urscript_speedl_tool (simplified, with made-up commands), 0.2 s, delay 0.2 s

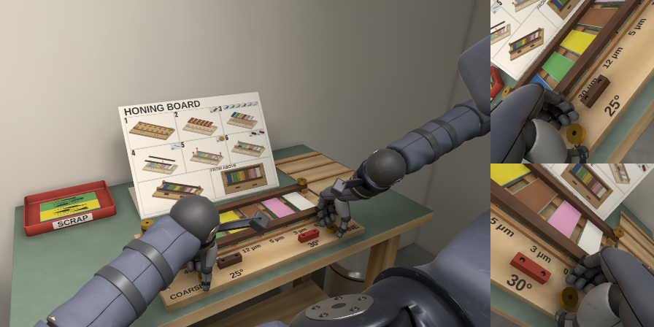R 210 481 699, 0 100 0, -50 0 87, 36, tips 15 21 124, 21 72 125, 4 72 125, -12 72 122, -28 76 110. L -74 480 534, 0 100 -1, 17 -1 -99, 36, tips 15 -21 124, 21 -72 126, 4 -72 125, -13 -72 122, -27 -75 110. Base. Camera 496, 0 41 91, 100 -1 0

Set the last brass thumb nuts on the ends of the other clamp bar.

right: speedl(in_tool([0.000, 0.000, 0.000, 0.00, 0.00, 0.00]), a=5)
right: rq_move(193)
right: set_thumb([-0.002, 0.005, 0.000])
right: set_index([0.000, -0.016, 0.000])
right: set_middle([0.000, -0.016, 0.000])
right: set_ring([0.000, -0.016, 0.000])
right: set_little([0.000, -0.018, 0.001])
left: speedl(in_tool([0.000, 0.000, 0.000, 0.00, 0.00, 0.00]), a=5)
left: rq_move(198)
left: set_thumb([0.000, -0.012, 0.000])
left: set_index([0.000, 0.018, 0.000])
left: set_middle([0.000, 0.016, 0.000])
left: set_ring([0.000, 0.016, 0.000])
left: set_little([0.000, 0.007, 0.000])
set_base([0.000, 0.000, 0.00])
